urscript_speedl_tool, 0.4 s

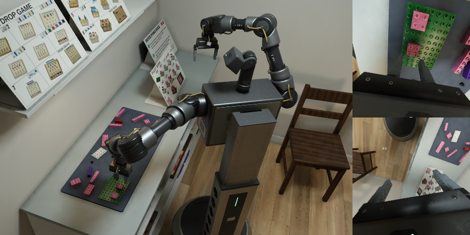R 226 968 1647, 0 100 0, -97 0 -22, 110. L -202 1410 1097, 0 100 0, -94 0 34, 40. Base. Camera 2266, 4 66 75, 100 -6 0

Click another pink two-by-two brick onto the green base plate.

speedl(in_tool([0.000, 0.000, 0.000, 0.00, 0.00, 0.00]), a=5) # right
rq_move(0) # right
speedl(in_tool([-0.211, 0.020, -0.009, -0.01, 0.00, 0.28]), a=5) # left
rq_move(146) # left
set_base([0.000, 0.000, 0.000])
